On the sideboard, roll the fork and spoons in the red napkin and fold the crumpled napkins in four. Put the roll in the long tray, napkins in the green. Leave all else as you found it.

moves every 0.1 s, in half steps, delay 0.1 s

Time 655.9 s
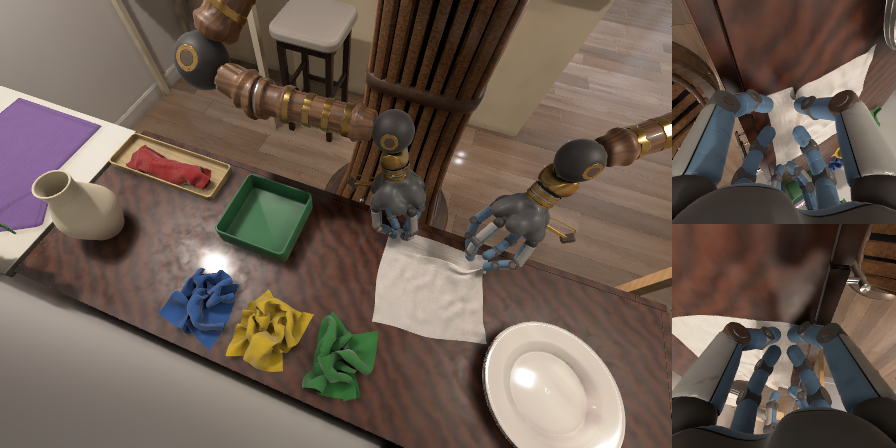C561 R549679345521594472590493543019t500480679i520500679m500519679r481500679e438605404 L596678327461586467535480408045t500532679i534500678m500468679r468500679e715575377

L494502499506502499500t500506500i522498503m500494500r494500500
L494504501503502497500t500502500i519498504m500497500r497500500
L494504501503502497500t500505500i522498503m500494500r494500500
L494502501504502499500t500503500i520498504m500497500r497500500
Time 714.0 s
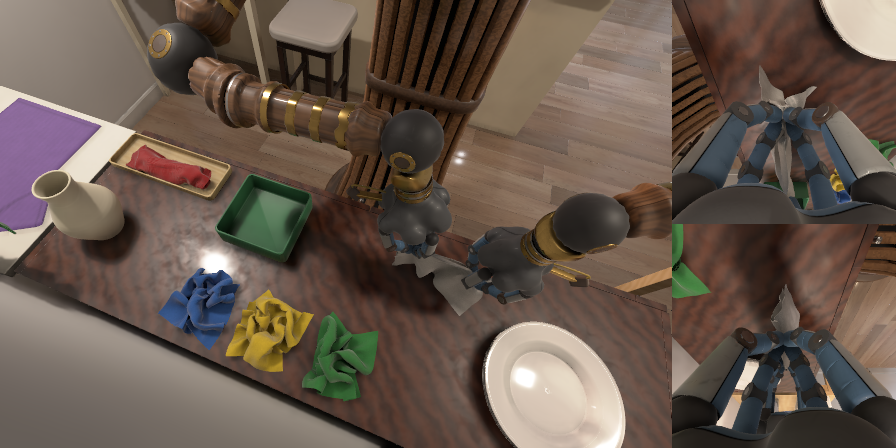C561 R547647320523597490590482540003t500488678i510499678m502511681r490499681e441587381 L584663307488599504539509408005t500512677i514499677m502488677r488501676e687552323

R482494504 L491464498503500505500e504488501
R484494504 L491464498501500506500
R487494505 L491464498501500506500
R489496505 L491464498
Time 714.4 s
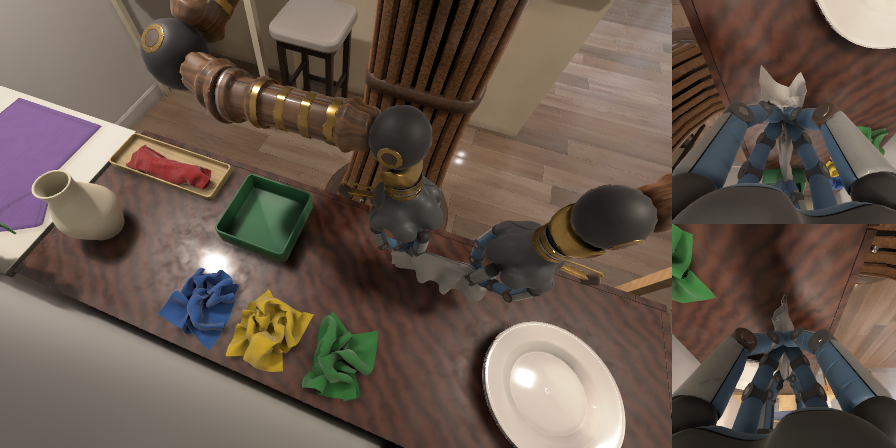C561 R543646321523597491590482540003t500489678i510499678m502511681r490499681e438586383 L581653306483598506539512409005t500511677i514498677m502488677r487501676e689548324

R491496504 L491468498503500503500
R490496502 L492474500503500503500
L496482501501500504500
R497498503 L498488500
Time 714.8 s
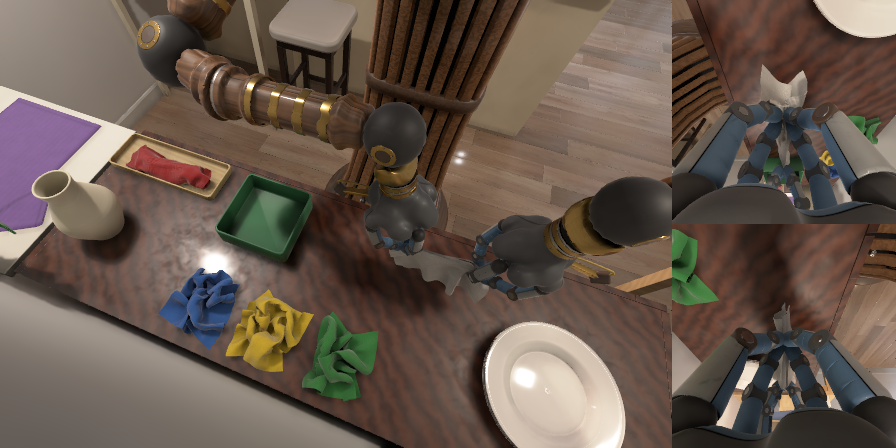C561 R541645321523597491590482540003t500489678i510499678m502511681r490499681e437585384 L580647306481598508538515409005t500511677i514498677m502488677r487501676e690546324

hold
L498498502
hold
hold
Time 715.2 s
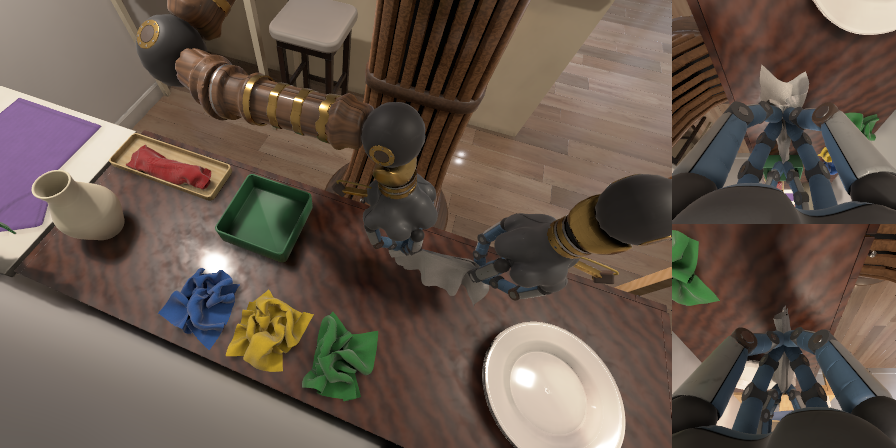C561 R541645321523597491590482540003t500489678i510499678m502511681r490499681e437585384 L579645305480598508538515409005t500511677i514498677m502488677r487501676e690545324

hold
hold
hold
hold
